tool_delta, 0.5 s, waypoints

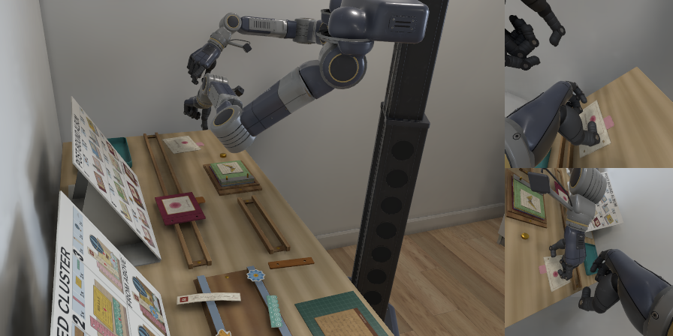R -168 436 1527, -33 94 7, -40 -8 -91, 20, tips 16 23 106, 17 72 107, 6 44 74, -10 40 66, -21 39 59. L -160 562 1466, -13 98 16, 44 20 -88, 26, tips 16 -18 106, 16 -75 108, 6 -44 74, -10 -40 66, -21 -39 60. Base. Camera 639, 2 44 90, 100 -4 0

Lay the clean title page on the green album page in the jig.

R500501500500500500499t500500500i500500500m500500500r500500500l500499500 L501514586477505500501t500500500m500500500r500499499l500500500 B500500500
